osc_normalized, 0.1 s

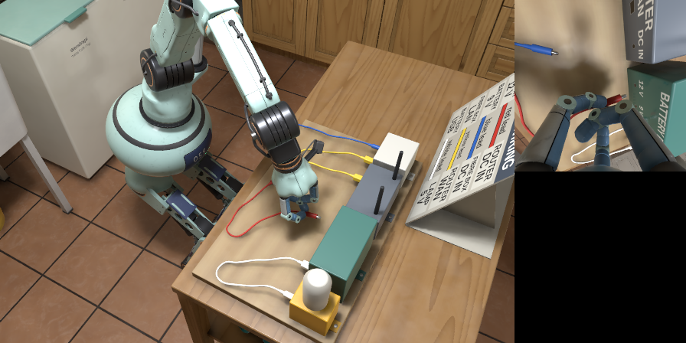R 504 -219 934, 25 7 -96, 74 -66 15, 10, tips 0 2 137, -18 -10 95, -11 13 138. Base. Camera 767 -814 1825, -35 55 -76, 86 51 -3

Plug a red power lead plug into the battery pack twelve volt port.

[0.036, -0.007, -0.048, -0.005, -0.008, -0.040, 0.87, 0.000, 0.000, 0.000, 0.000, 0.000, 0.000, 0.000, 0.000, 0.000, 0.000, 0.000, 0.000]
